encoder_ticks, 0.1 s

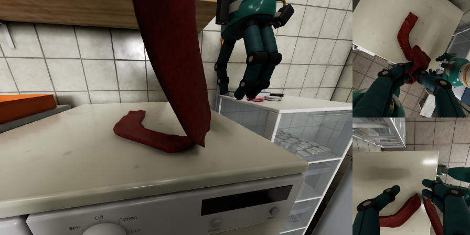R joints 113 73 -69 126 105 -92 -102, 397 -164 104, 0 -1 -100, -100 -3 0, 45, tips 0 -32 146, 12 31 147, -12 30 146. L joints 152 44 -75 114 -65 91 39, 343 -28 258, 31 -1 -95, 40 -91 13, 0, tips 0 9 145, 12 -3 147, -12 -3 146. Torso joints 399. Base. Head -10 18. Camera 190 -16 120, 94 -16 -31, -17 -99 0
3332,2880,1268,3482,3246,1001,884,45,0,-32,146,12,31,147,-12,30,146,3783,2552,1193,3345,1306,3080,2490,0,0,9,145,12,-3,147,-12,-3,146,399,0,0,2048,1935,2252

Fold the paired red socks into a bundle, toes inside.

3332,2880,1268,3482,3246,1001,884,45,0,-32,146,12,30,147,-12,30,146,3779,2550,1191,3353,1302,3073,2497,0,0,-17,128,12,21,134,-12,16,134,399,0,0,2048,1935,2252
